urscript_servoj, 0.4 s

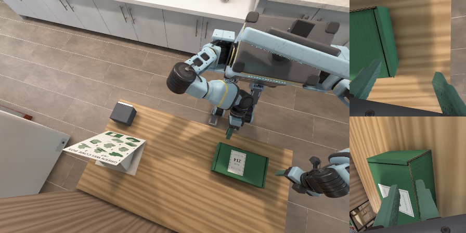R joints 148 25 -116 138 -121 81 29, 446 -100 936, 65 -2 -76, -76 0 -65, 25. L joints 140 30 -106 80 -70 83 22, 596 172 975, 2 -8 -100, 42 90 -6, 77. Torso joints 363. Base. Camera 698 -256 1771, -32 -16 -94, -27 96 -7
servoj([2.5821, 0.4422, -2.0159, 2.4133, -2.1110, 1.4055, 0.5036]) # right
rq_move(197) # right
servoj([2.4402, 0.5211, -1.8501, 1.3887, -1.2262, 1.4558, 0.3817]) # left
rq_move(77) # left
set_torso([0.363])
set_base([0.000, 0.000, 0.0000])

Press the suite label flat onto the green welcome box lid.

servoj([2.6244, 0.9086, -1.9428, 2.3905, -1.7192, 1.3388, -0.0829]) # right
rq_move(139) # right
servoj([2.4064, 0.2535, -1.8026, 1.2733, -1.2293, 1.4714, -0.0137]) # left
rq_move(141) # left
set_base([0.000, 0.000, -0.0003])
